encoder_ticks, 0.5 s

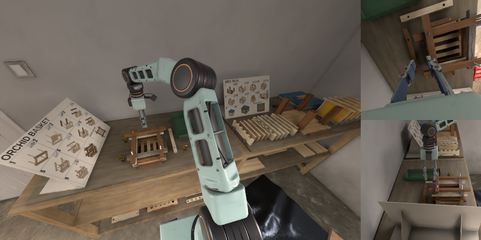R joints 0 42 36 72 -24 73 -56, 581 208 160, 1 0 -100, -100 -2 -1, 37. Torso joints 303. Base. Camera 3 116 629, 75 -17 -64, -22 -98 0
2053,2521,2461,2872,1771,2878,1413,37,303,0,0,2048

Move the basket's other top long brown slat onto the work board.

2079,2465,2470,3004,1789,2810,1434,37,303,0,0,2048
